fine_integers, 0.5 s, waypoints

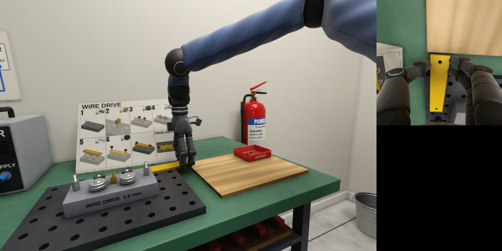R 526 -745 15, 1 1 -100, -49 87 0, 38, tips 0 -30 176, 15 31 178, -15 31 178. Base. Camera 408 -115 266, 14 -97 -18, -99 -13 -6
52613,-74545,1521,-7850,30337,85,3768,0,-2957,17587,1517,3069,17792,-1517,3055,17781,0,0,0

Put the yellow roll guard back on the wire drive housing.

52550,-74582,3199,-8010,30373,45,2269,0,-328,16617,1517,878,17101,-1517,868,17087,5,0,-1
